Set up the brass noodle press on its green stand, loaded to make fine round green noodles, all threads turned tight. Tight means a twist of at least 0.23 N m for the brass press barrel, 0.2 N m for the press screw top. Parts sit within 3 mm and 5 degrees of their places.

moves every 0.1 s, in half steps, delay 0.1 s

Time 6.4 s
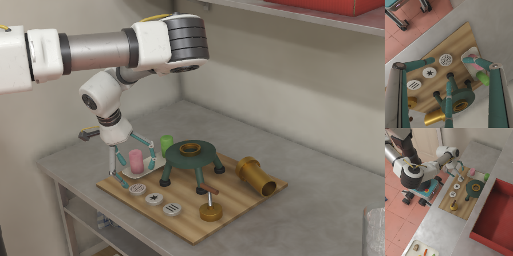C525 R446692597514594531537466586084t500451700i542524699m458524699e488578518

R500518509487500506500
R501528513476500511500t500505500i496497500m504497500
R502534514467500515500t500505500i496498500m504498500
R503538516462500517500t500505499i494497499m506497499
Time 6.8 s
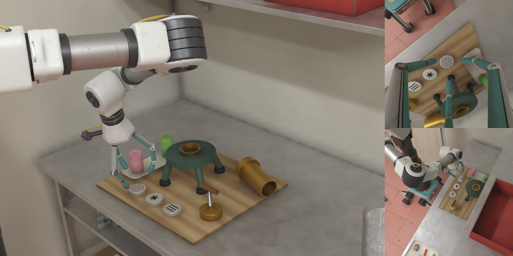C525 R446695598510597524538474589073t500457700i538521699m463521699e487579521

R503538516462500517500t500514497i483490497m517490497
R500538515469500514500t500503500i497498500m503498500
R498536510478500510500t500497501i504502501m496503501
R498536505487500506500
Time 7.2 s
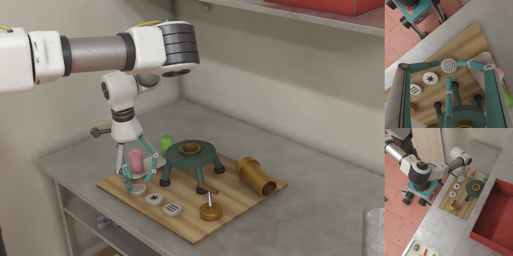C525 R446702599502600504540496592053t500466699i528516698m472516698e483584528

R499532503
R498522501
hold
hold
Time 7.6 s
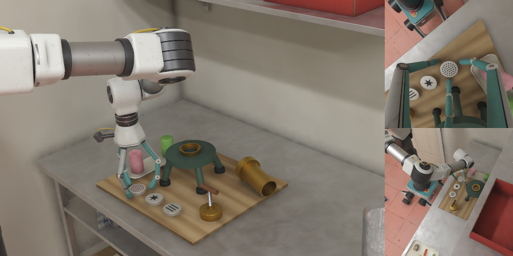C525 R446707599500600500540500592065t500461700i534519699m466520699e481588531

R497500499
hold
Ri501501500
hold
R497504499i501501501
Rm499499501
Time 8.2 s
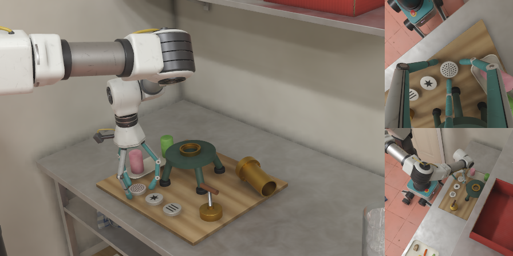C525 R446707599500600500540500592065t500461700i534519699m466520699e481589531

Rt500499500
hold
hold
hold
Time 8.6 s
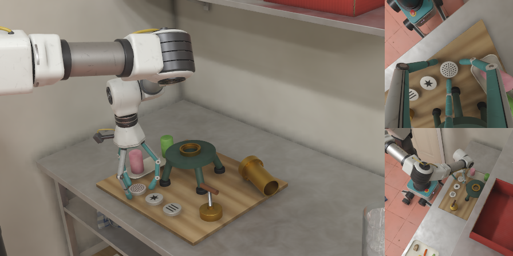C525 R446707599500600500540500592066t500460699i534519699m466520700e481589531

hold
hold
hold
hold
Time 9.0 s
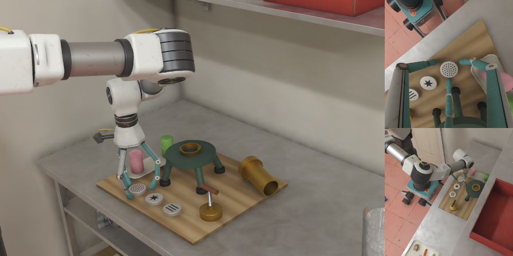C525 R446707599500600500540499592066t500460699i534519699m466520700e481589531

Ri502502500
hold
R497502499m498500500
R497496499
R497494499
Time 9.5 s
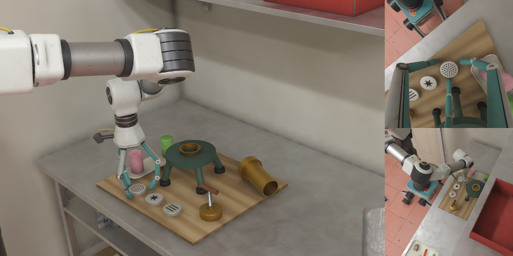C525 R446707599500600500540500592066t500460699i534520699m466520699e481589531

hold
Ri500500501m501500500
Ri499499500
hold
hold
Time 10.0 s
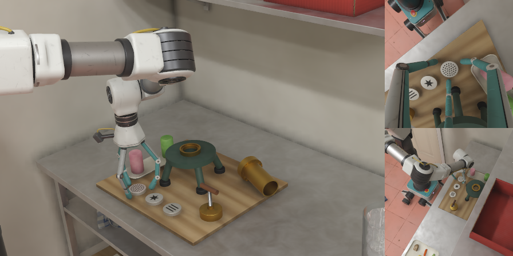C525 R446707599500600500540500592067t500460699i534520700m466520700e481588531

Rt500503500i498498500m502499500
Rt500505500i496497500m504498500
R498498501t500505500m504498500
Rt500505500i495498500m504498500
Rt500505500i495498500m504497500
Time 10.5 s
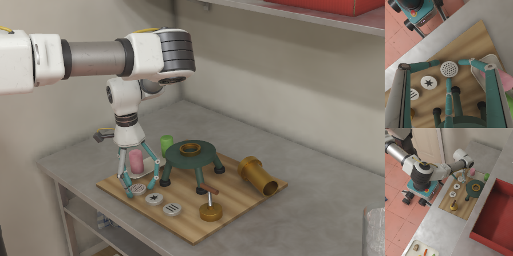C525 R446706599500600500540500592058t500465700i531517700m469518700e481588531

Rt500505500i495498500m504497500
Rt500505500i496497500m505497500
Rt500505500i496497500m505498500
Rt500505500i496497500m501500500
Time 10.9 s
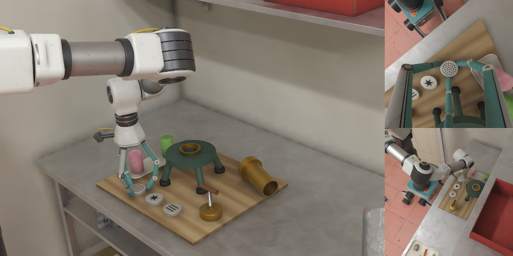C525 R446706599500600500540500592046t500472700i526515700m474515700e481588531

Rt500503499i496498499m504498499
Rt500506498i490495497m510494497
Rt500509497i486492496m514491496
R498496501m513492496
R497480499
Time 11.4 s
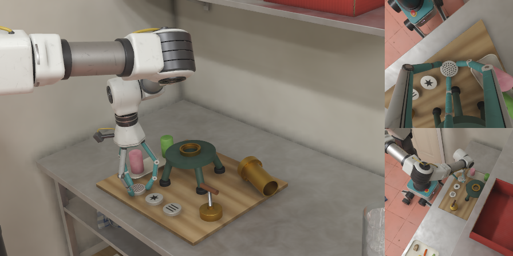C525 R446707599500600500540500592043t500473699i524514700m475514699e481588531

R498460501m513493497
R503432501507506497500
R507412501517514490500i487493496
R518410501532524484500
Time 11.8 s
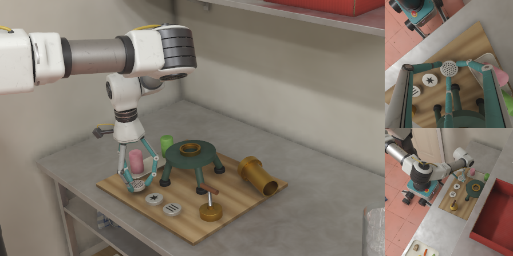C525 R446702599500600501540499591043t500474699i524514700m475514699e482585530

R530418504542534481500
R551428512545546484500e531446436
R573434522542554492500e527464433
R595442532529562502500e523478439
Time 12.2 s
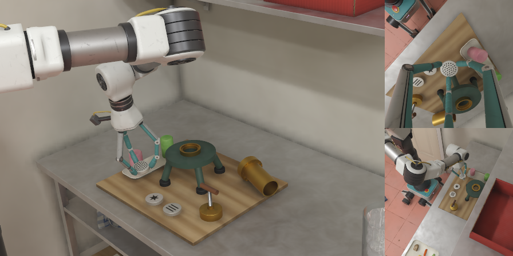C525 R452689601511597519554478581043t500474699i524514699m475514699e487575522

R608450537513564514500e514490459
R610458541490560522500e503504492
R602464542472554530500e490514526
R593468542462546532500e479520555
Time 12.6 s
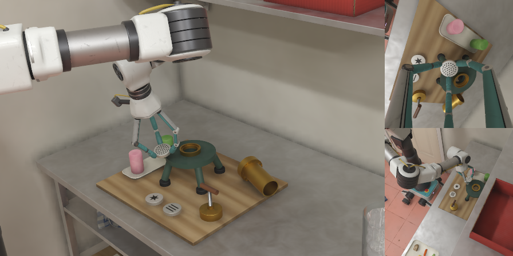C525 R468680606515596525578473556043t500474699i524514699m475514699e489572515

R581474540461538530500
R561490530472526521500
R542506521
R524512509493506503500
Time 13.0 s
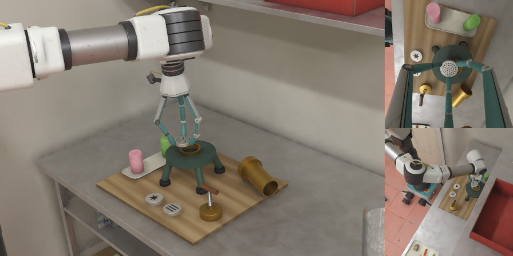C525 R482677611502600503592497540043t500474699i524514699m475514699e485576525

hold
hold
R498500501
hold
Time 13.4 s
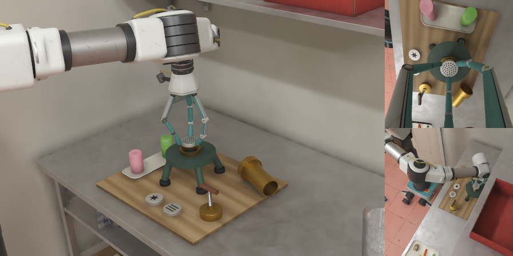C525 R485679612500600499593500537043t500474699i524514699m475514699e484578528

hold
R497502499
R498504501m514494496
R498508501
R496512502
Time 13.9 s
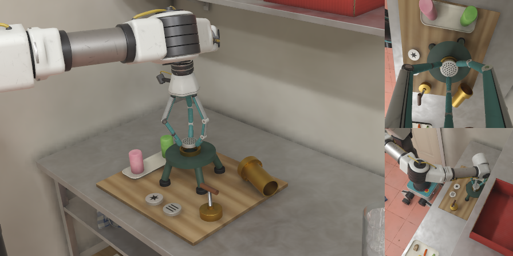C525 R485679612500600499593500537043t500474699i524514699m475514699e484578528

R496514502
R498514501
R498510501
R497506499
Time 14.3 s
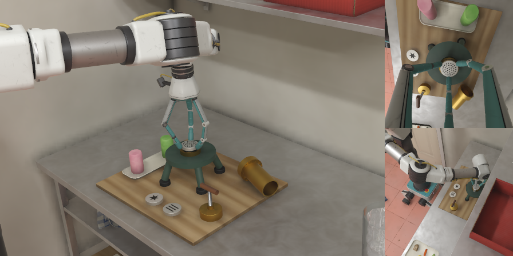C525 R485682613500600499593500537043t500474699i525514699m475515699e483580529

hold
R497500499
hold
hold
hold
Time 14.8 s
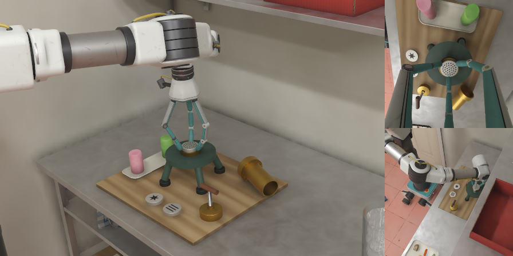C525 R485683613500600500593500537043t500474699i525514699m475515699e483580529

Rt500506499i490495498m509495498
Rt500502499i497498499m503498499
Rt500499500i501500500m499500500
R496498502t500499500i501501500m499501500
Rt500499500i502501500m499501500
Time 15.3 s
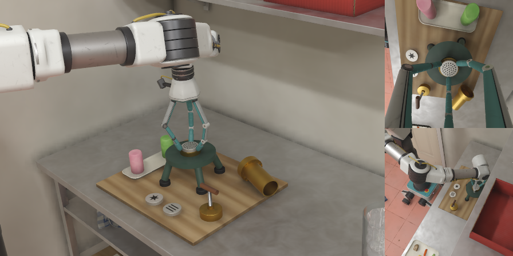C525 R485683613500600500593500537045t500472699i526514699m474515699e483580529

R496494502t500498500i502502500m498501500
R494478505502502499500t500494500i505503500m496503500
R488460512504504498500t500491500i506504500m494504500
R476460530516516493500m495503500
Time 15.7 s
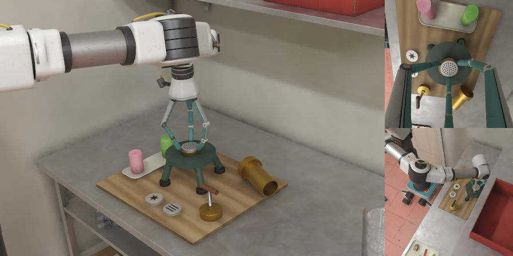C525 R485682613500600500593500537054t500467699i529517699m471517699e483580529

R461472550531530486500
R448488565544544480500
R439498575552554479500
R431502590553564481500
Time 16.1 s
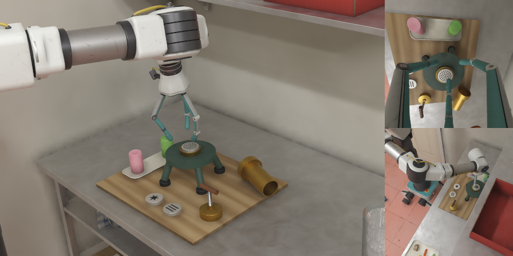C525 R480678622509598515597488520063t500462699i533519699m467519699e484576527

R423508602549572483500
R423520607536576486500
R431532601523574488500
R449540573512558492500
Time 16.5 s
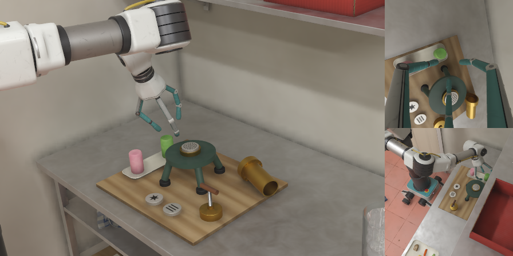C525 R470679638528591531595479478063t500462699i533519699m467519699e479575537

R469542544506538495500
R486530517
R495520504
hold
